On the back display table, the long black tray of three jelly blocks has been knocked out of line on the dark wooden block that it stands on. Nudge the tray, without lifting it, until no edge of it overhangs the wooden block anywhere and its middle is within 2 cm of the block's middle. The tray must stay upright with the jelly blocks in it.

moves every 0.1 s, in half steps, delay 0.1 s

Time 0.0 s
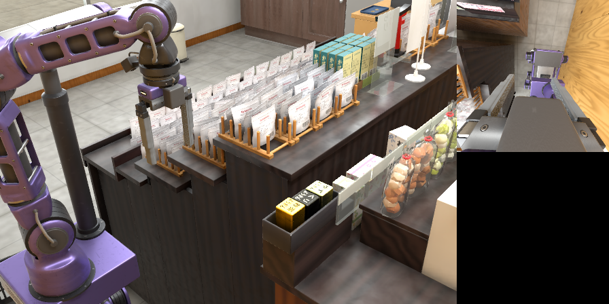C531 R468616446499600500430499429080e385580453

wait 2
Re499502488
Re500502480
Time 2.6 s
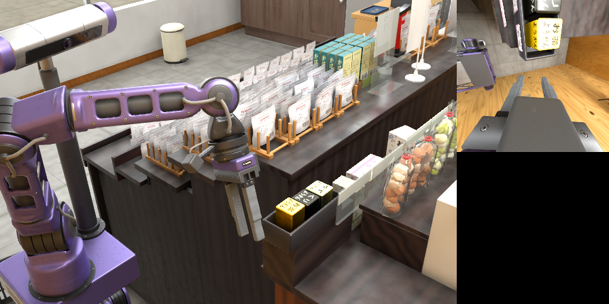C531 R505642412520592465560460430038e405589423

R525518479
R513508489
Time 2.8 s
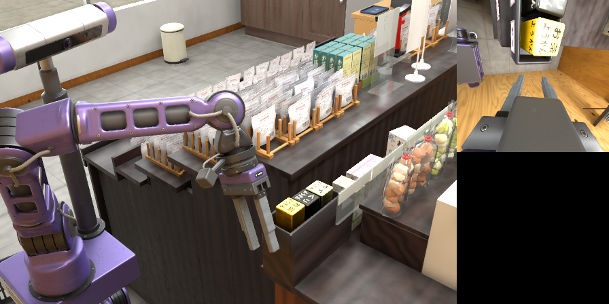C531 R510645409524590464568458440038e408592420

hold
R500500500
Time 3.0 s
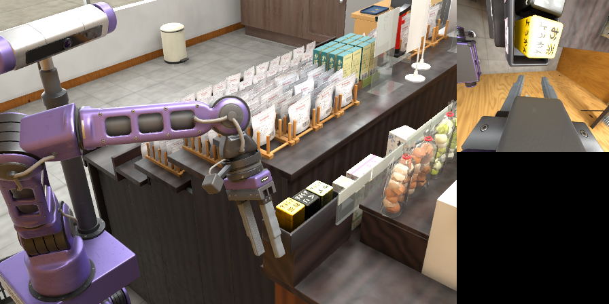C531 R512646407524590464569458441038e409593419

hold
hold
R502500504
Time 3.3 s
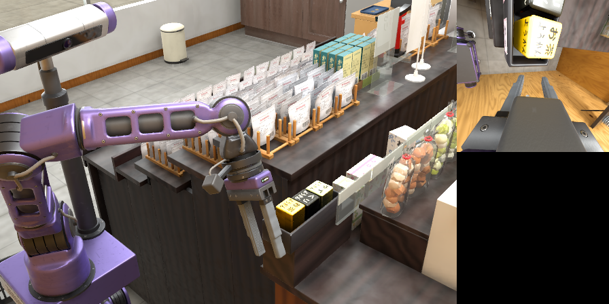C531 R512646407525590464568458440038e409593418

R505500509
R512500519
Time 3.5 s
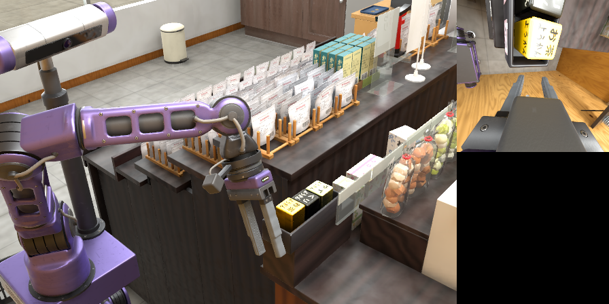C531 R512646408525590464568458440038e409593419

R517498528
R519498530
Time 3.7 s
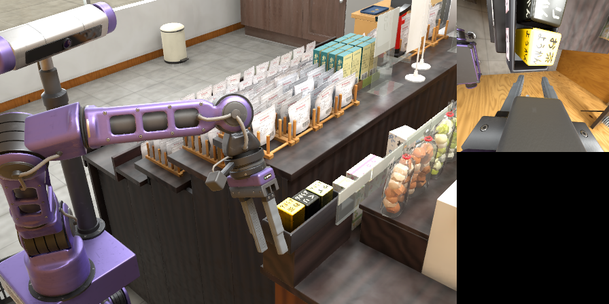C531 R513646410525590464568458440038e410593419

R517500528
R515500528
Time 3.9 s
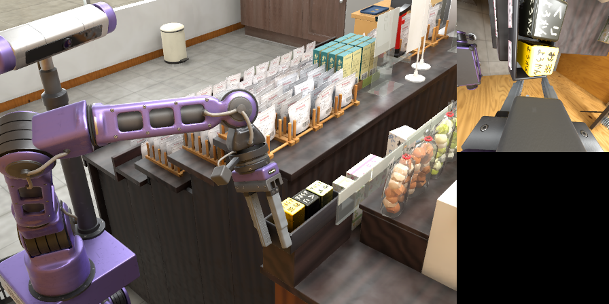C531 R515645413525590464568458440038e413593420

R517500530
R517500530
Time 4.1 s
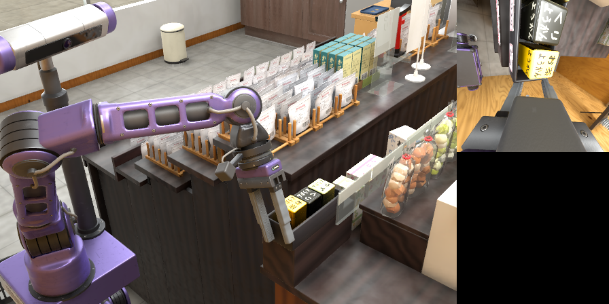C531 R517645416524590464568458440038e415593421

R515500528
R513500524
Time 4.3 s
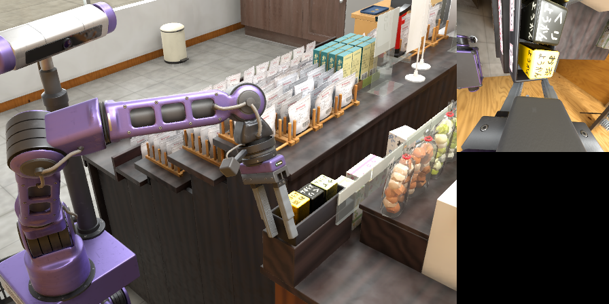C531 R519645419525590464568458440038e417594422

R510500517
R505500509
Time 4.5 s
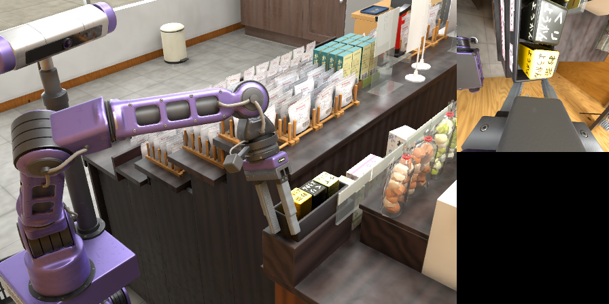C531 R520645422524590464568458440038e419594422

hold
hold
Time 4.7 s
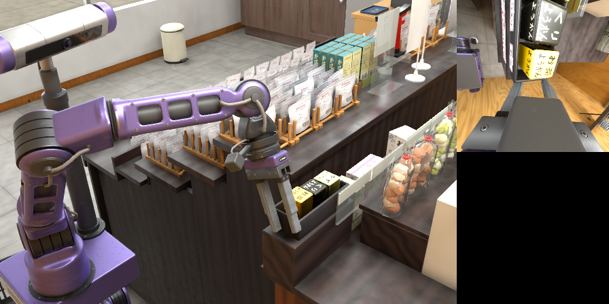C531 R520645422525590464568458440038e420594423

R493498493
R484494484
R467484470
